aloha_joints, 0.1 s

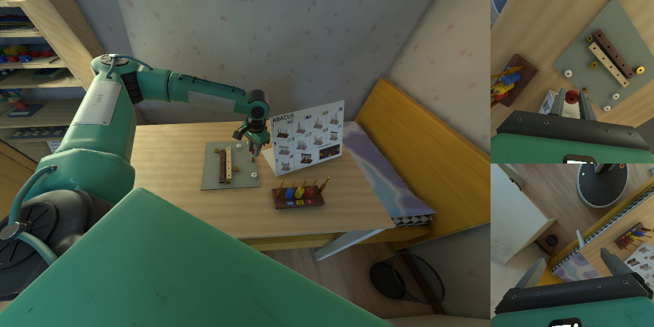R joints 7 113 20 120 -56 100 -144, 375 -418 464, 0 0 -100, 0 100 0, 110. L joints 97 45 -107 109 90 -77 38, 547 211 172, 0 1 -100, 43 90 1, 26. Torso joints 674. Base. Head 27 51. Camera 122 34 660, 56 29 -78, 45 -89 0
[1.693, 0.794, -1.869, 1.907, 1.578, -1.352, 0.658, 0.24, 0.126, 1.966, 0.347, 2.098, -0.982, 1.749, -2.515, 1.00, 0.674, 0.000, 0.000, 0.000, 0.470, 0.888]

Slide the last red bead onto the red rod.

[1.699, 0.684, -1.839, 1.894, 1.601, -1.371, 0.612, 0.00, 0.127, 1.970, 0.350, 2.094, -0.977, 1.752, -2.517, 1.00, 0.672, 0.000, 0.000, 0.000, 0.467, 0.888]
